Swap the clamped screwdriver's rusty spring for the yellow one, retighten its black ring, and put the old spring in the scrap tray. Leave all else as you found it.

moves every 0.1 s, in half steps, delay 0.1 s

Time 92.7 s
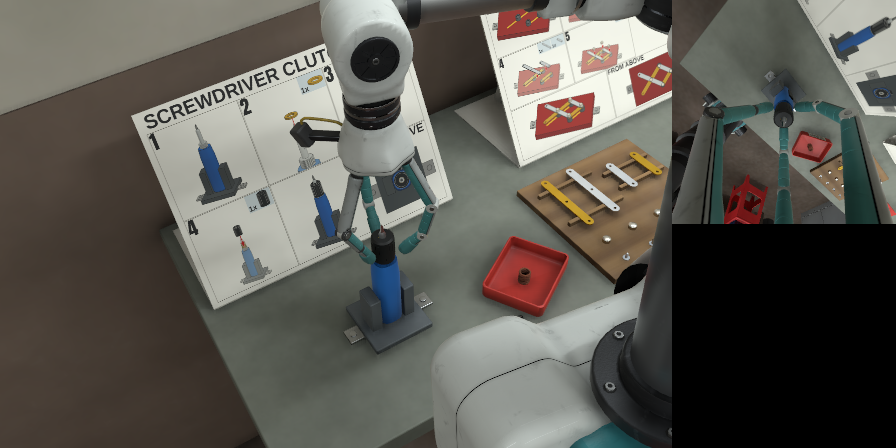C546 R498663400500600500558500581038t500475699i521513699m478512700e582595426

R499498497500372500500e508502501
R499498497500374500500
R499498497500374500500
R499498497500374500500
R499498497500372500500
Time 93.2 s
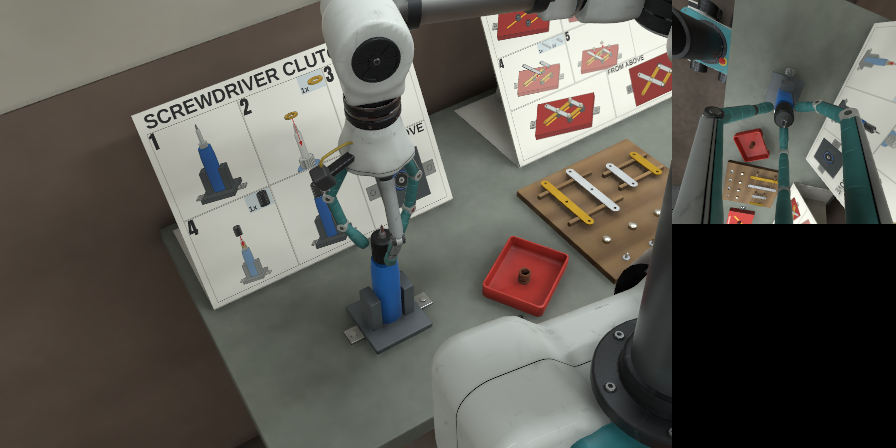C546 R498663400500600500464500593038t500475699i521513699m478512700e582596426

R499498497500372500500
R499498497500378500500t500502500i498498500m503498499
R499500497500402500500t500504500i496497500m505497499
R500498500501432498500
R501498498501462498500t500504500i496498500m504498500
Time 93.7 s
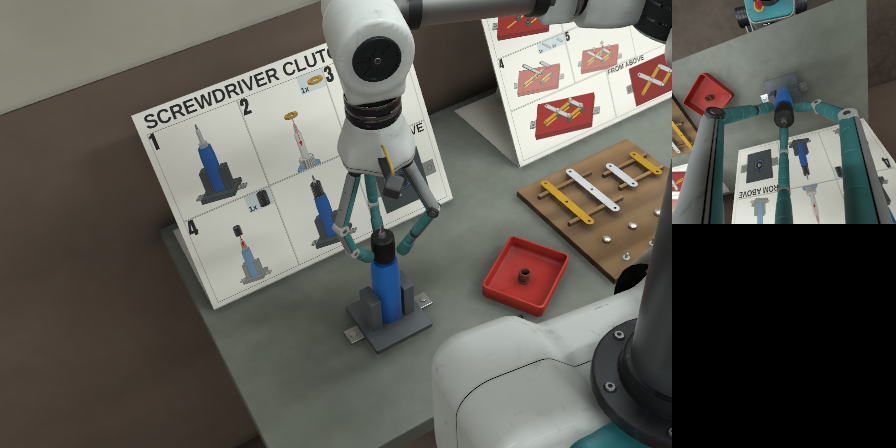C546 R498663400500600500403500526032t500477699i519511699m481511699e582598426

R499498497t500504500i496497500m504498500
Rt500504501i500499500
Rt500499500i499499499m501500500
Rt500504498i492495497m506497498
R499498497500508500500t500508497i487492496m512494496
R499498497500546500500e506494500
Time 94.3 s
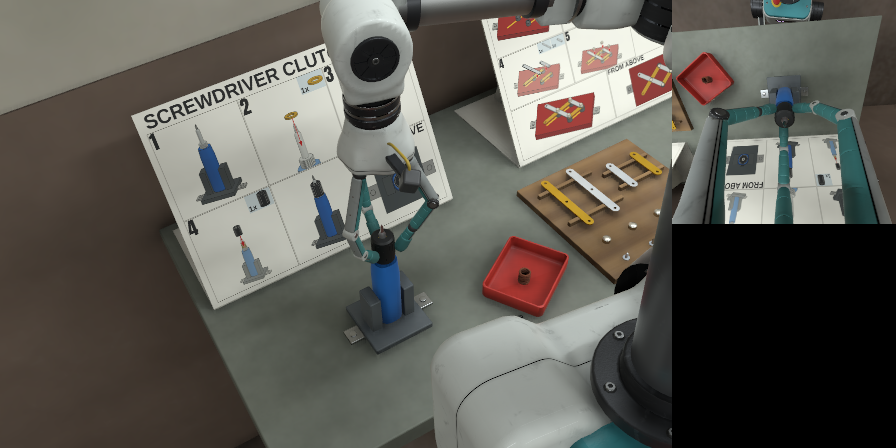C546 R498663401500600500400500509026t500481699i517510699m484509699e582598426

R499498497502588501500
R499498497502616501500i487494496m511493496
R499498497500628500500t500508498
R499498497500630500500i486495496
R499498497500630500500
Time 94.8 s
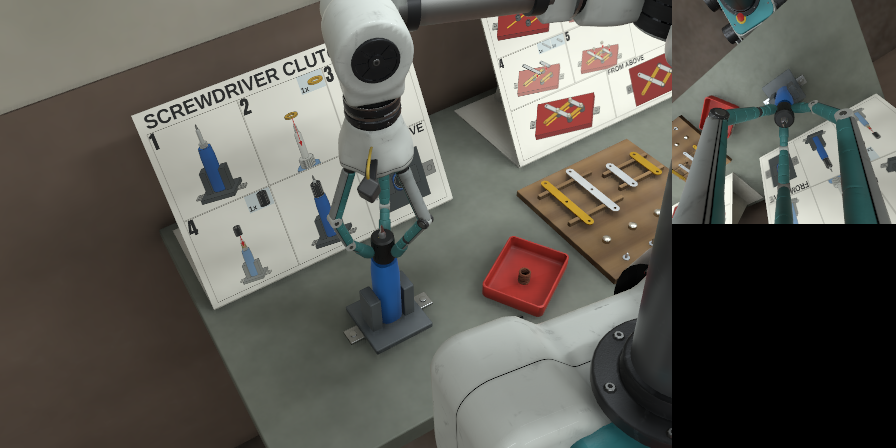C546 R498663400500600500426500567024t500482699i517509699m485509699e582597426

R499498497500630500500t500509497i485494495m512493496e506492500
R499498497502632501500
R499498497502632501500
R498498499500630500500t500510497i485494495m513493495
R498498499500630500500
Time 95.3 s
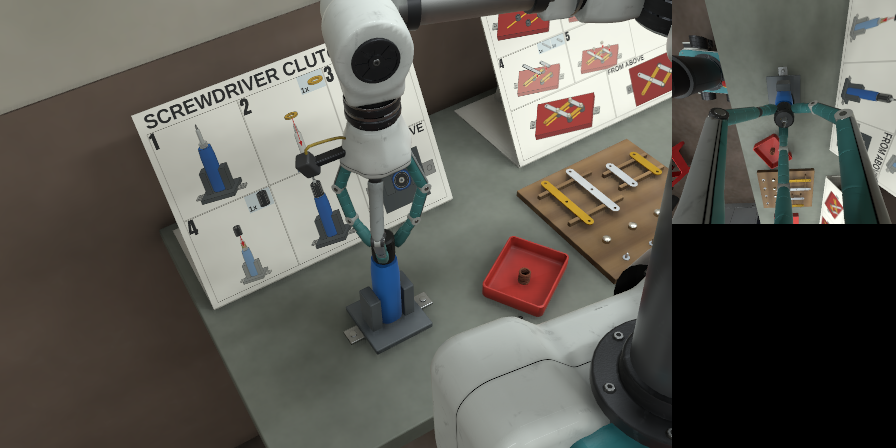C546 R498663400500600500518500598024t500482699i516509699m484508699e582595426

R500498500500632500500m514493495
R500498500502632501500t500511497i484493495m516492495e509490499
R500498500502630501500i484493494m516492494
R498498499500630500500
R498498499500630500500
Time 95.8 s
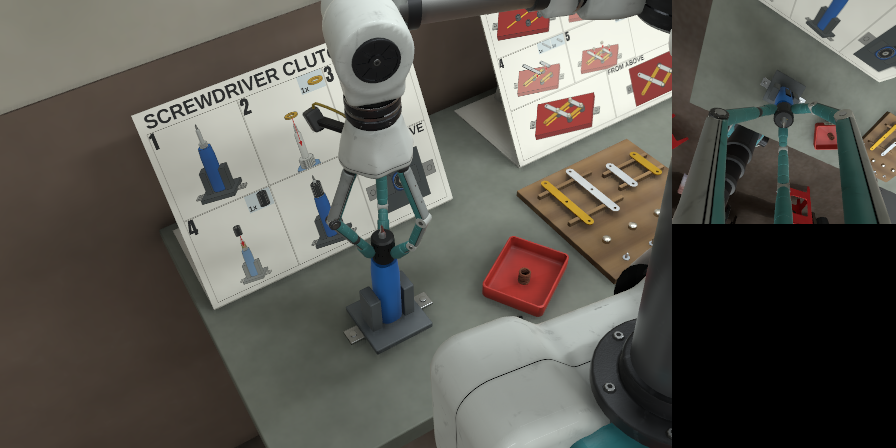C546 R498663400500600500593500536024t500482699i516509699m484508699e583594425

R500498500500632500500
R501498498501632498500e506488500
R501498498501632498500
R501498498501630498500
R501498498502630501500
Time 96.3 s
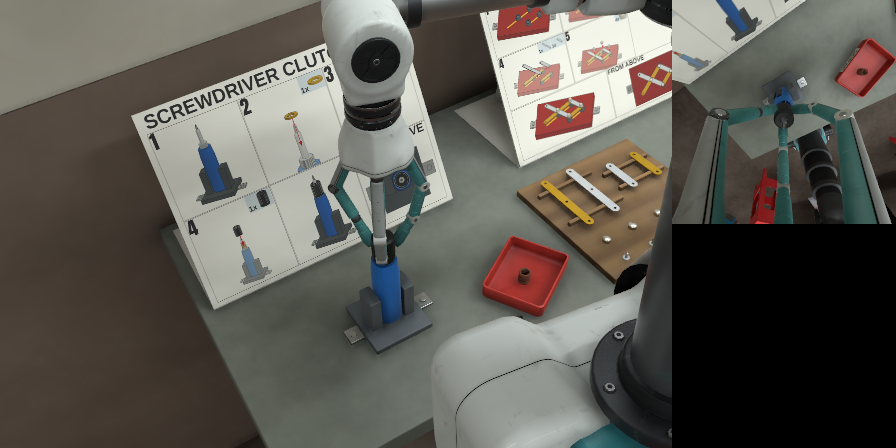C546 R498663400500600500580500439023t500482699i515510699m483508699e583592425

R501498498502630501500
R501498498500630500500
R499498497500630500500i485491495m517493494
R499498497500632500500e503488499
R499498497500632500500
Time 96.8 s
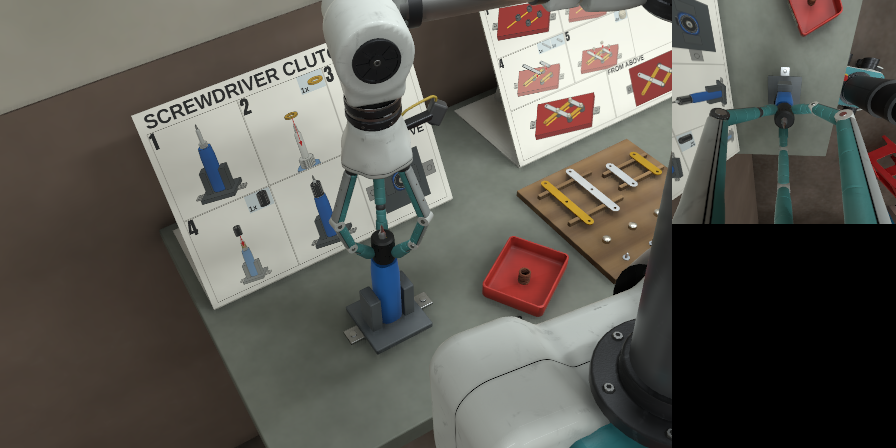C546 R498663401500600500491500400023t500483699i516510699m484509699e583591425

R501498498500630500500
R501498498500622500500t500507498i487494496m512493496
R499498497500586500500t500502500i496498499m504498499
R499498497t500499500i501500500m499500500
Rt500499500i501500500
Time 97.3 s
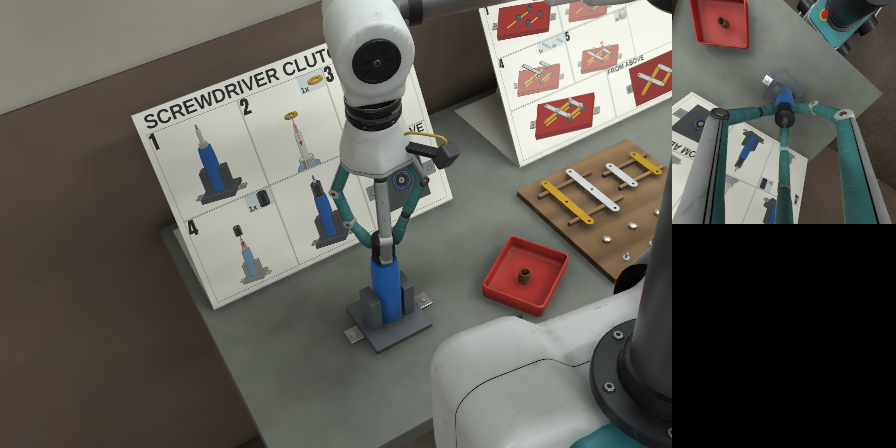C546 R498663401500600500414500448024t500482699i517510700m484510699e583588425

Rt500498500i501501500m498501500
Rt500498500i501501500m498501500
Rt500495500i503503500m496502500
Rm496502500
hold
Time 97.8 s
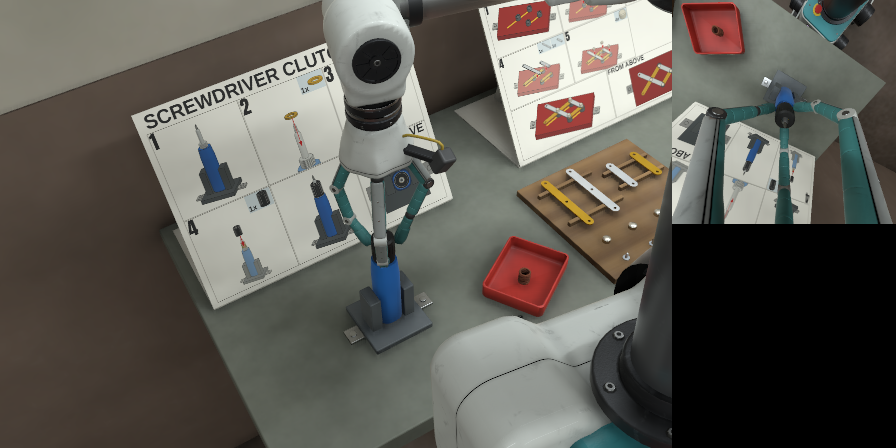C546 R498663401500600500412500453034t500477699i521512700m480512700e583588425

Ri501500500
Rt500499501
hold
Rt500499500
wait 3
R499498497500456500500
R499498497500408500500
R499498497500376500500e502508501
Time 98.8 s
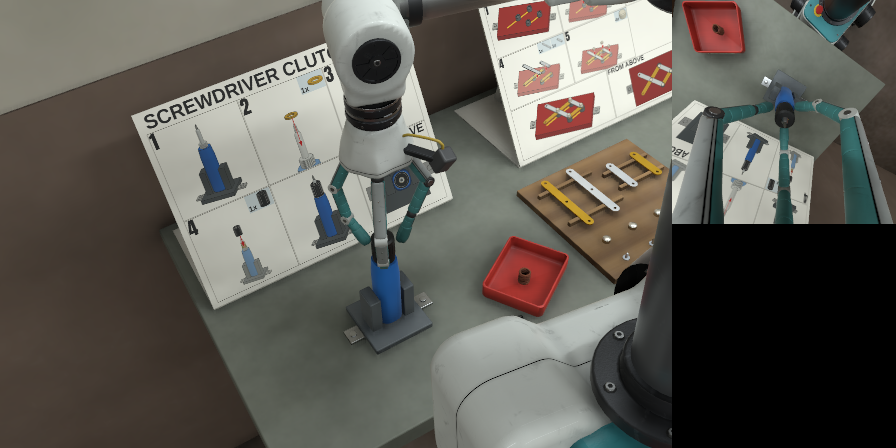C546 R498663401500600500415500447038t500474699i522513700m478513700e583589425

R499498497501370498500
R499498497501368498500
R499498497500368500500
R501500498500366500500
R501498498500366500500
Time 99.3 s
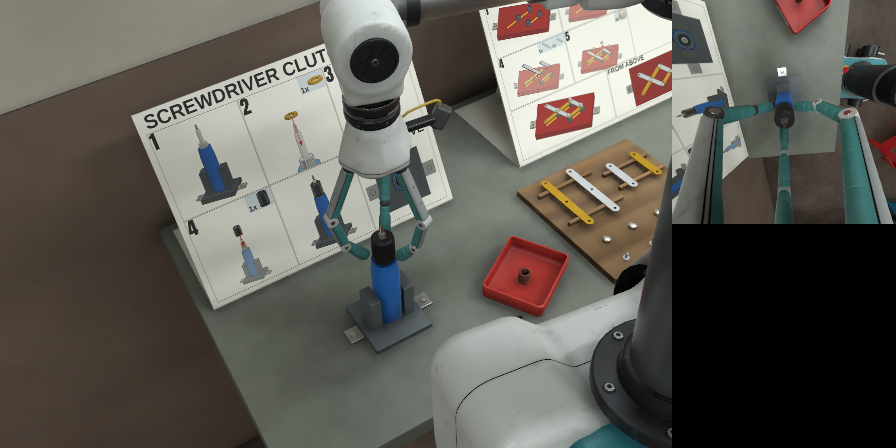C546 R498663401500600500498500400038t500474699i522513700m478513700e582591425

R499498496500368500500e502508501
R497498495500368500500
R499498497500368500500
R499498497500366500500
R499498497500366500500
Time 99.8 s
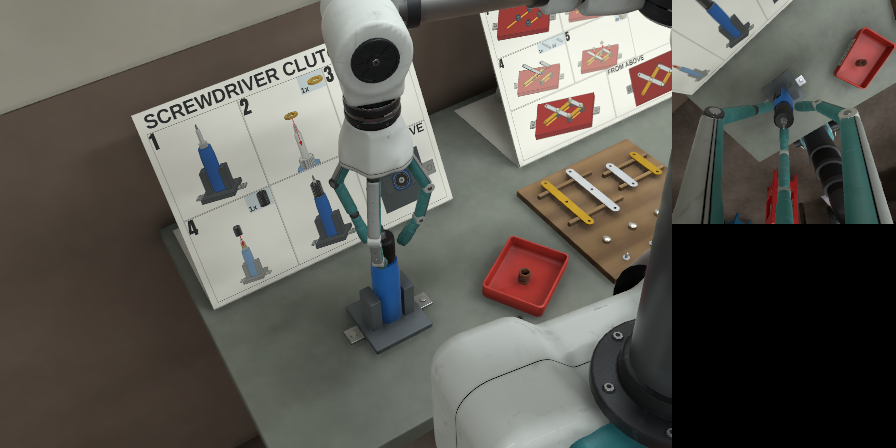C546 R498663400500600500585500447038t500474699i522513700m478513700e582593425

R499498497500366500500e504504499
R499498497500368500500
R499498497500368500500t500502500i496498499m502498500
R499500497500368500500t500505500i495497499m504497500
R499498497500374500500i495497500m504497500
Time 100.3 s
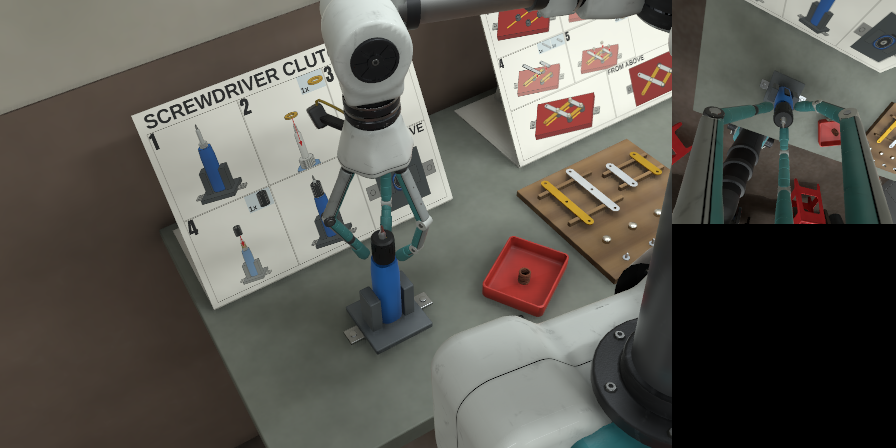C546 R498663400500600500589500546037t500475699i521512700m478512700e582594425

R499498497500412500500t500505500i496498500m505498500
Rt500505500i496498500m505498500
Rt500499500i500499500m505498500
R501498498500498500500t500504499i495496498m506497498
Rt500509497i489492496m511494496
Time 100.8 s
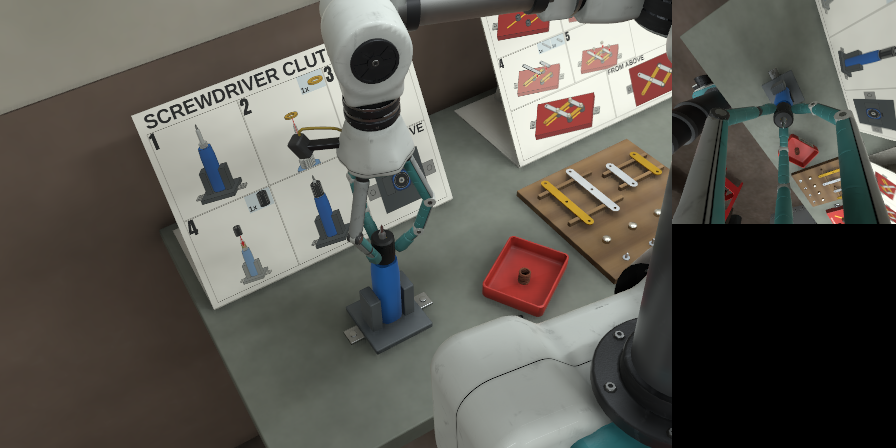C546 R498663401500600500547500588026t500480700i516510700m483509700e582596425

Rt500510497
R499498497500508500500t500510497i488492496m511494496
R499498497500544500500t500511497i487492495m513493495
R499498497500584500500i487491495e504492499
R499498497500612500500i486492495m513491495
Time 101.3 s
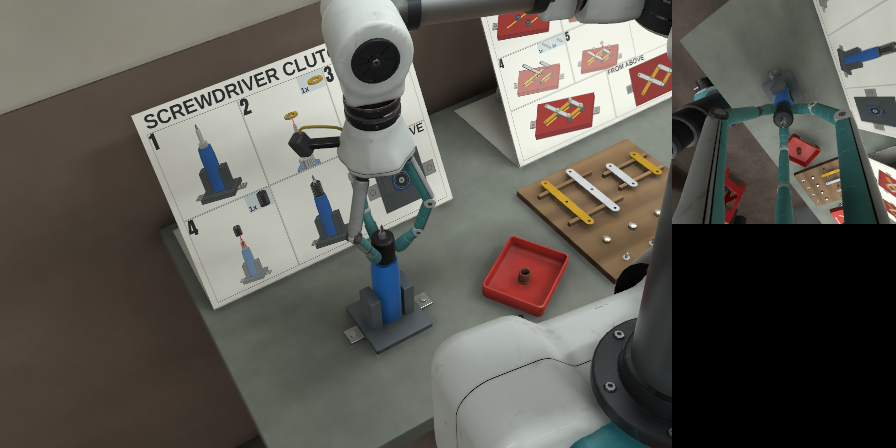C546 R498663401500600500555500584024t500481699i516509699m485509700e582596426

R499498497502622501500t500512496
R499498497502626501500i485492494m513490494
R499498497500626500500
R498498499500626500500
R498498499500626500500e504490499
